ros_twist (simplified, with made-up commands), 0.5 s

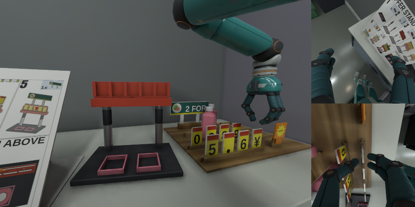R 161 -590 132, 0 -1 -100, -86 51 0, 18, tips 0 -18 145, 12 17 147, -12 17 147. L 390 323 376, 50 1 -86, 30 -94 17, 126, tips 0 75 145, 12 -74 147, -12 -74 147. Base. Head -46 6. Camera 172 -66 226, 69 -71 -11, -72 -70 0

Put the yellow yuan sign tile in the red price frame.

right_twist: {linear: {x: 0.003, y: -0.001, z: -0.070}, angular: {x: 0.00, y: 0.00, z: 0.00}}
right_gripper: {position: 0.018}
right_thumb: {thumb_x: 0.000, thumb_y: 0.000, thumb_z: 0.000}
right_index: {index_x: 0.000, index_y: 0.000, index_z: 0.000}
right_middle: {middle_x: 0.000, middle_y: 0.000, middle_z: 0.000}
left_twist: {linear: {x: 0.000, y: 0.000, z: 0.000}, angular: {x: 0.00, y: 0.00, z: 0.00}}
left_gripper: {position: 0.126}
left_thumb: {thumb_x: 0.000, thumb_y: 0.000, thumb_z: 0.000}
left_index: {index_x: 0.000, index_y: 0.000, index_z: 0.000}
left_middle: {middle_x: 0.000, middle_y: 0.000, middle_z: 0.000}
cmd_vel: {linear: {x: 0.000, y: 0.000}, angular: {z: 0.000}}
head: {pan: 0.00, tilt: 0.00}
